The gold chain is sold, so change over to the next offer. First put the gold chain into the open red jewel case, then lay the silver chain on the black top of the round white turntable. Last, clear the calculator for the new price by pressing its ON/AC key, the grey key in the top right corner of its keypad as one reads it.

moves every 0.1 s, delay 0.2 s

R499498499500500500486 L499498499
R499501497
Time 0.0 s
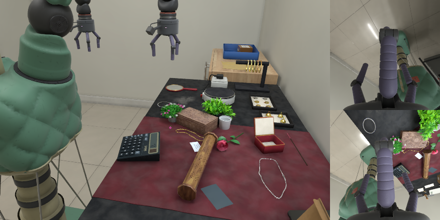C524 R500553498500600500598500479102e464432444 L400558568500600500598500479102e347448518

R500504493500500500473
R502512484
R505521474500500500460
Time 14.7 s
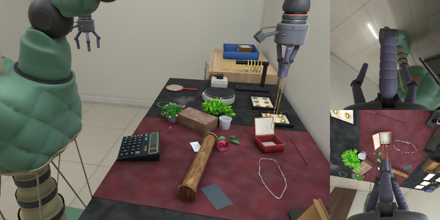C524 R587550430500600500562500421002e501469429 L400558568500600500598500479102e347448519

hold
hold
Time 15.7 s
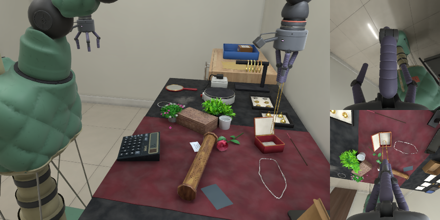C524 R587556430500600500562500421002e502471429 L400558568500600500598500479102e347448519

R499553498
R498552499
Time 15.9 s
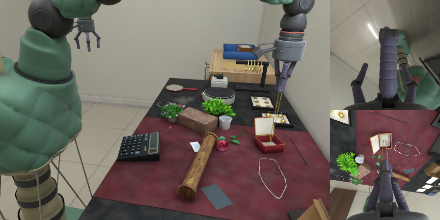C524 R588564430500600500562500421002e504475429 L400558568500600500598500479102e347448519

R498553499
R499551499
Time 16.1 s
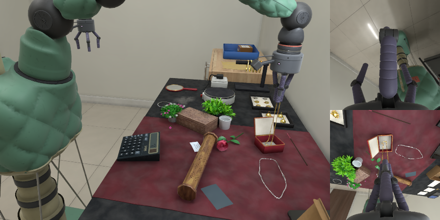C524 R588573429500600500562500421002e506480429 L400558568500600500598500479102e347448519

R499550499
R498548500
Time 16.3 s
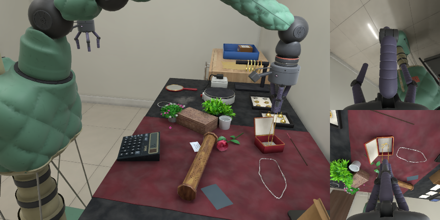C524 R587582429500600500562500421002e507485429 L400558568500600500598500479102e347448519

R498544500
R498537500
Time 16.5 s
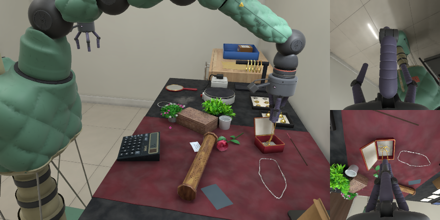C524 R588590429500600500562500421002e508491429 L400558568500600500598500479102e347448519

R499530499
R499521499
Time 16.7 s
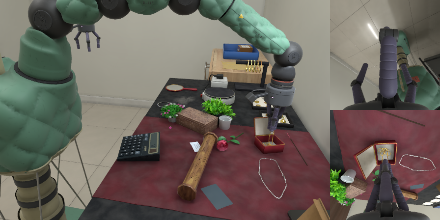C524 R587598429500600500562500421002e509497429 L400558568500600500598500479102e347448519

R499513499500501500511
R499506500
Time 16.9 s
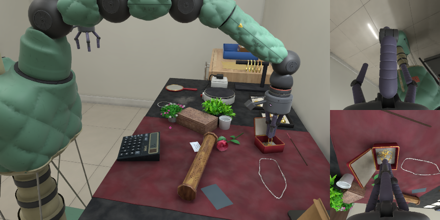C524 R588604429500600500562500421002e510501429 L400558568500600500598500479102e347448519

hold
hold
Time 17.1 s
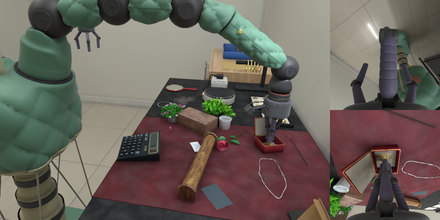C524 R588607429500600500561500421002e510504429 L400558568500600500598500479102e347448519

hold
hold
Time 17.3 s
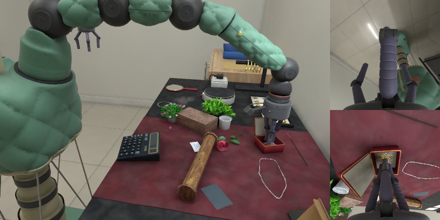C524 R588608429500600500561500421011e510505429 L400558568500600500598500479102e347448519

hold
hold
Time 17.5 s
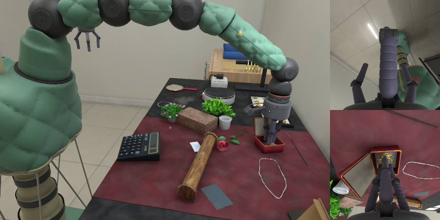C524 R588608429500600500561500421013e510505429 L400558568500600500598500479102e347448519

R498492499
R498486499500500499503
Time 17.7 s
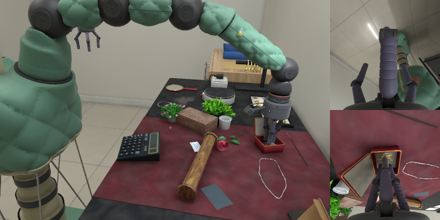C524 R588608429500600500561500421013e510505429 L400558568500600500598500479102e347448519

R498474497
R495465495500501500508
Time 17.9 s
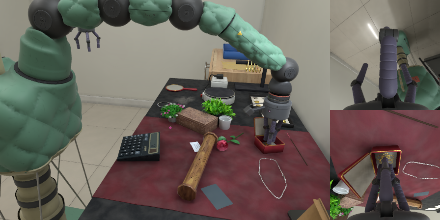C524 R588608429500600500561500421013e510505429 L400558568500600500598500479102e347448519

R491461486500503500500
R485464477500506500510
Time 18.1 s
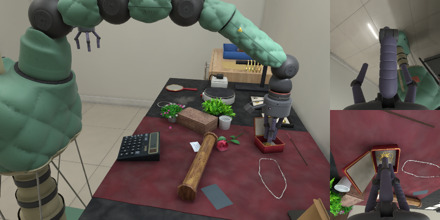C524 R587605429500600500561500421013e510501429 L400558568500600500598500479102e347448519

R478474464500510500500
R472484454500513500505
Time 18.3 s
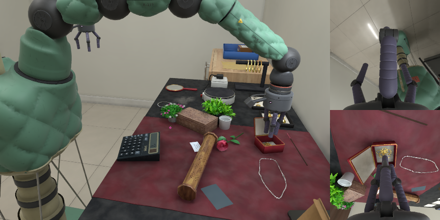C524 R587599428500600500560500420021e509495428 L400558568500600500598500479102e347448519

R468491447501515500500
R466495444501516501500
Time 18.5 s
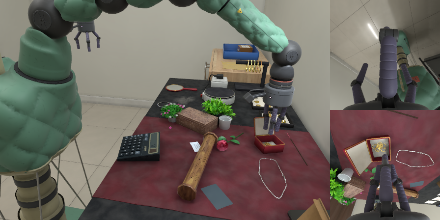C524 R584594423501600500556499417026e507488426 L400558568500600500598500479102e347448519

R468499446500516500500
R471505452500514500500
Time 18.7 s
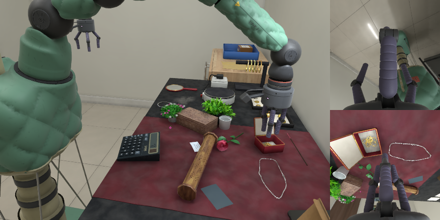C524 R579593415501600500549500413031e505483421 L400558568500600500598500479102e347448519

R477516463500511500500
R483526474500507500500
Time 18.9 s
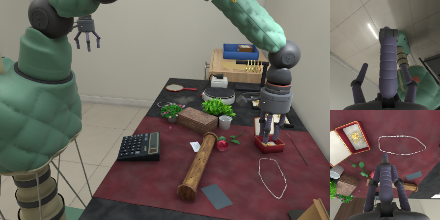C524 R574592406501600500541500409031e503479417 L400558568500600500598500479102e347448519

R490534485500504500500
R495536492
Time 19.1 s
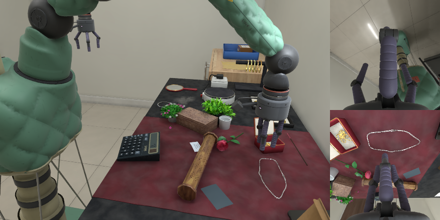C524 R569594399501600500534500406031e502478414 L400558568500600500598500479102e347448519

R498530497
R499521499
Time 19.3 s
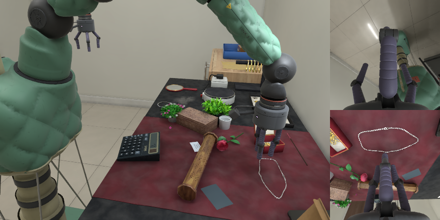C524 R567600396501600500532500405031e502481412 L400558568500600500598500479102e347448519

hold
R498504500
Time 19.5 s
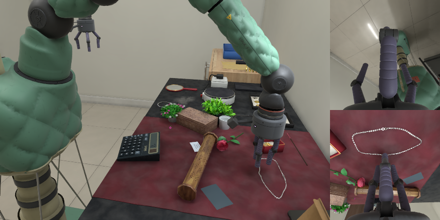C524 R567606395500600501531500405031e503486411 L400558568500600500598500479102e347448519

R499499500500500500500
hold
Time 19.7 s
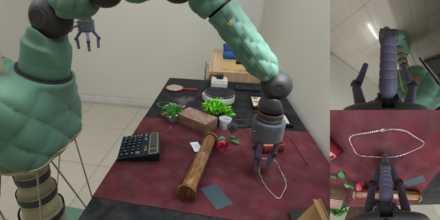C524 R567609395501600500531500405031e504488411 L400558568500600500598500479102e347448519

hold
hold
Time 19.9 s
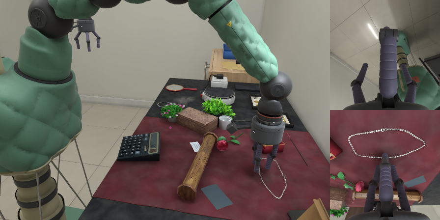C524 R567609395501600500531500405031e504488411 L400558568500600500598500479102e347448519

hold
R500505498
R500511498
R500514498
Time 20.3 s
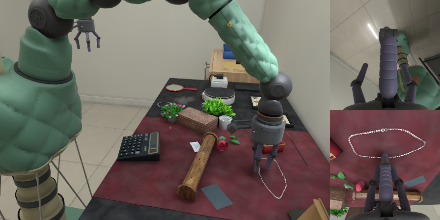C524 R567609395500600500531500405031e504488411 L400558568500600500598500479102e347448519

R500513498499501500500
R500509499
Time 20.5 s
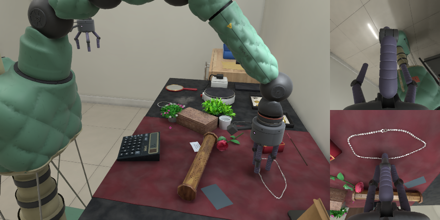C524 R567610395500600500531500405031e504490411 L400558568500600500598500479102e347448519

R499506499
R499503500500500500500
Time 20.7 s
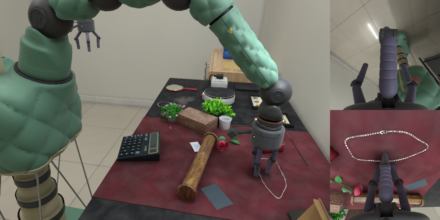C524 R568613395500600500531500405031e505492411 L400558568500600500598500479102e347448519

hold
R499503500500500500469
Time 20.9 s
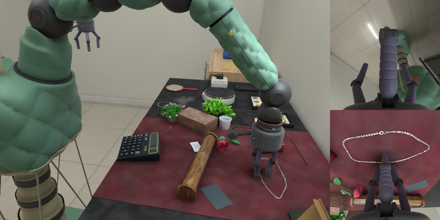C524 R567614395500600500530500405031e505493411 L400558568500600500598500479102e347448519

hold
hold
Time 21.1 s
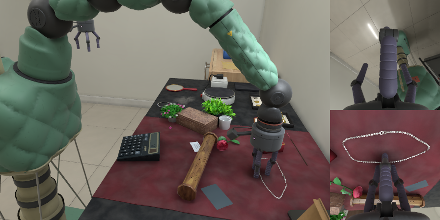C524 R567614395500600500530500405031e505494411 L400558568500600500598500479102e347448519

hold
hold
hold
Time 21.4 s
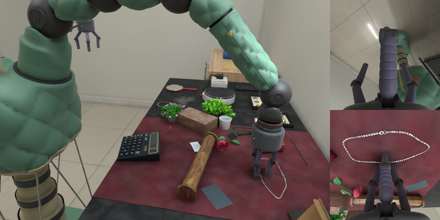C524 R567614395500600500530500405031e505494411 L400558568500600500598500479102e347448519

hold
hold
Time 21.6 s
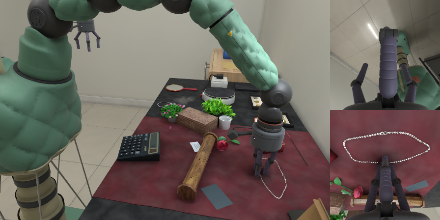C524 R568614395500600500530500405011e505494411 L400558568500600500598500479102e347448519

hold
R498496499
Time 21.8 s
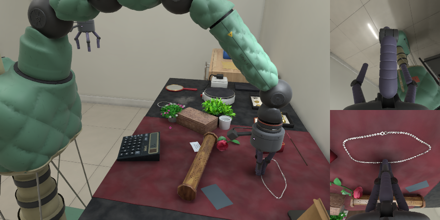C524 R568614395500600500530500405002e505494411 L400558568500600500598500479102e347448519

R498488499
R498473499
R499457499
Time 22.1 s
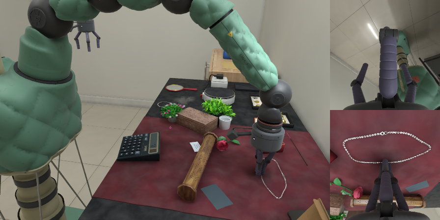C524 R568614395500600500530500405002e505494411 L400558568500600500598500479102e347448519

R499448499
R499448499
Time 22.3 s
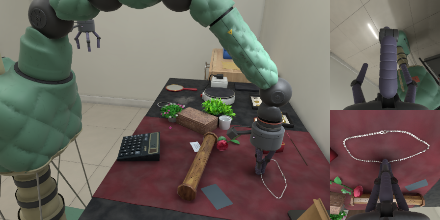C524 R567612395500600500530500405002e505491411 L400558568500600500598500479102e347448519

R499457499
R499469499
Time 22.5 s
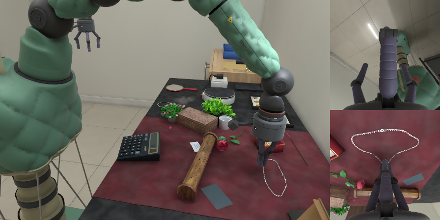C524 R567604395500600500530500405002e503485411 L400558568500600500598500479102e347448519

R499482499
hold
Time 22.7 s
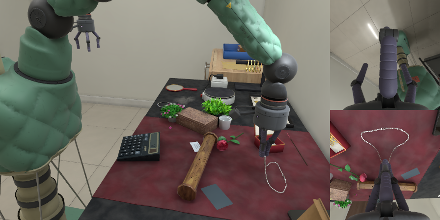C524 R568596395500600500530500405002e502479412 L400558568500600500598500479102e347448519

hold
hold
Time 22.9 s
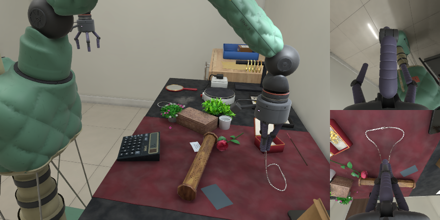C524 R568592395500600500530500405002e501477412 L400558568500600500598500479102e347448519

R499498500
R499497500
R499495500
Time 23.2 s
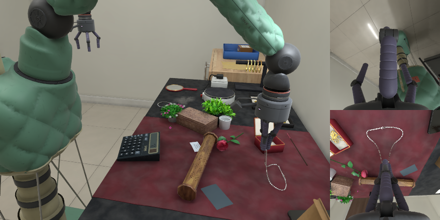C524 R568592395500600500530500405002e501477412 L400558568500600500598500479102e347448519

R499491500
R499483501
R498474501
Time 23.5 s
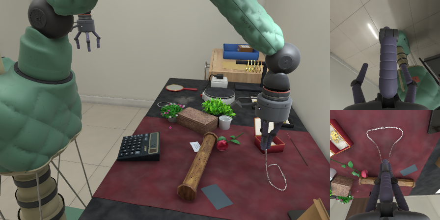C524 R568592395500600500530500405002e501476412 L400558568500600500598500479102e347448519

R498464502501500499500
R498455503
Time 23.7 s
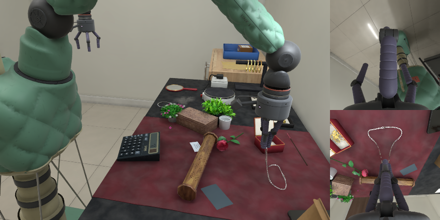C524 R568590395500600500530500405002e500475412 L400558568500600500598500479102e347448519

R499444504
R499436505501500499500
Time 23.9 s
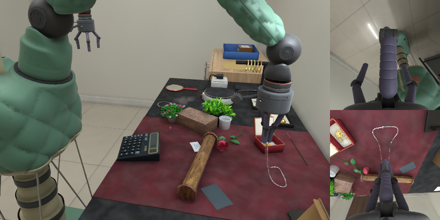C524 R567585395500600500530500405002e499471413 L400558568500600500598500479102e347448519

R499430505
R498428506501500499500
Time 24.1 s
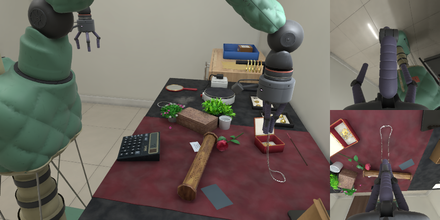C524 R567577396501600500530500405002e496466414 L400558568500600500598500479102e347448519

R498430510
R498435515502500499500
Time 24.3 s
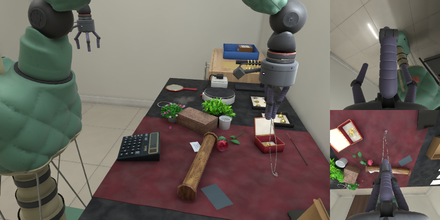C524 R568566397502600501530500405002e493460415 L400558568500600500598500479102e347448519

R498444523
R498453531
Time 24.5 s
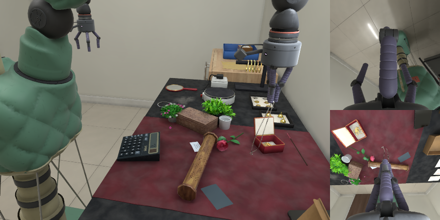C524 R567554398503600501530500405002e489454416 L400558568500600500598500479102e347448519

R498463541501500499500
R498472550
